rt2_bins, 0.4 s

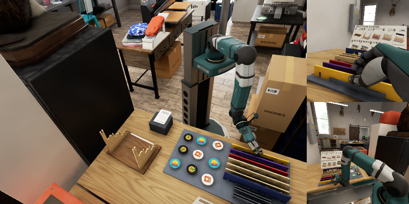R 616 -218 931, 77 7 -63, 45 -77 46, 13, tips 15 33 125, 24 61 126, 6 61 125. Base. Camera 831 -872 1845, -67 31 -68, 52 84 -13

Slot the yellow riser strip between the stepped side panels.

0 128 128 116 128 128 128 220 128 128 128 128 128 128 128 128 128 128 128 128
